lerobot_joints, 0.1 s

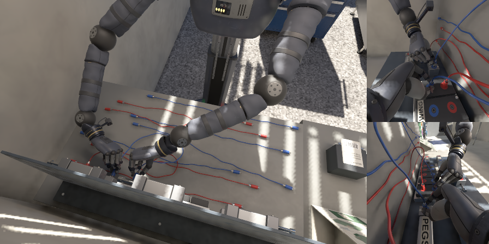R joints 37 45 -56 53 -23 45 19, 637 -305 81, 77 21 -61, -2 95 30, 1, tips 16 35 124, 16 58 126, 6 45 63, -10 43 56, -22 42 51. L joints 57 -7 -87 48 27 -9 -21, 640 -207 117, 75 -16 -64, 8 99 -15, 1, tips 16 -35 124, 19 -58 126, 7 -45 63, -10 -43 56, -22 -42 51. Torso joints 865. Base. Camera 780 11 848, -46 -13 -88, -24 97 -1
{"right_j1.pos": 37.0, "right_j2.pos": 44.7, "right_j3.pos": -56.4, "right_j4.pos": 53.0, "right_j5.pos": -23.4, "right_j6.pos": 44.8, "right_j7.pos": 19.1, "right_grip.pos": 1, "right_thumb_x.pos": 16.5, "right_thumb_y.pos": 35.5, "right_thumb_z.pos": 124.3, "right_index_x.pos": 15.7, "right_index_y.pos": 57.7, "right_index_z.pos": 126.0, "right_middle_x.pos": 6.5, "right_middle_y.pos": 44.9, "right_middle_z.pos": 62.9, "right_ring_x.pos": -10.4, "right_ring_y.pos": 42.8, "right_ring_z.pos": 55.8, "right_little_x.pos": -21.6, "right_little_y.pos": 42.1, "right_little_z.pos": 50.7, "left_j1.pos": 56.7, "left_j2.pos": -6.5, "left_j3.pos": -87.5, "left_j4.pos": 47.7, "left_j5.pos": 27.2, "left_j6.pos": -9.2, "left_j7.pos": -20.8, "left_grip.pos": 1, "left_thumb_x.pos": 15.9, "left_thumb_y.pos": -35.2, "left_thumb_z.pos": 123.9, "left_index_x.pos": 18.9, "left_index_y.pos": -57.6, "left_index_z.pos": 126.1, "left_middle_x.pos": 6.9, "left_middle_y.pos": -44.7, "left_middle_z.pos": 62.8, "left_ring_x.pos": -9.8, "left_ring_y.pos": -42.6, "left_ring_z.pos": 55.9, "left_little_x.pos": -22.3, "left_little_y.pos": -41.7, "left_little_z.pos": 50.6, "t1.pos": 864.6, "forward.pos": 0.0, "left.pos": 0.0, "turn_left.pos": 0.0}

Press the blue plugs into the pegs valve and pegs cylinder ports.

{"right_j1.pos": 38.8, "right_j2.pos": 42.4, "right_j3.pos": -56.7, "right_j4.pos": 48.5, "right_j5.pos": -23.8, "right_j6.pos": 46.5, "right_j7.pos": 18.9, "right_grip.pos": 0, "right_thumb_x.pos": 19.5, "right_thumb_y.pos": 65.5, "right_thumb_z.pos": 110.3, "right_index_x.pos": 21.7, "right_index_y.pos": 27.7, "right_index_z.pos": 111.0, "right_middle_x.pos": 6.4, "right_middle_y.pos": 44.8, "right_middle_z.pos": 62.7, "right_ring_x.pos": -10.5, "right_ring_y.pos": 42.9, "right_ring_z.pos": 55.4, "right_little_x.pos": -21.1, "right_little_y.pos": 42.2, "right_little_z.pos": 50.7, "left_j1.pos": 57.7, "left_j2.pos": -8.1, "left_j3.pos": -89.1, "left_j4.pos": 43.4, "left_j5.pos": 29.2, "left_j6.pos": -7.2, "left_j7.pos": -20.6, "left_grip.pos": 0, "left_thumb_x.pos": 17.9, "left_thumb_y.pos": -62.2, "left_thumb_z.pos": 111.9, "left_index_x.pos": 20.9, "left_index_y.pos": -29.6, "left_index_z.pos": 112.1, "left_middle_x.pos": 6.8, "left_middle_y.pos": -44.7, "left_middle_z.pos": 62.7, "left_ring_x.pos": -9.8, "left_ring_y.pos": -42.7, "left_ring_z.pos": 55.7, "left_little_x.pos": -22.0, "left_little_y.pos": -41.7, "left_little_z.pos": 50.5, "t1.pos": 864.5, "forward.pos": 0.0, "left.pos": 0.0, "turn_left.pos": 0.0}
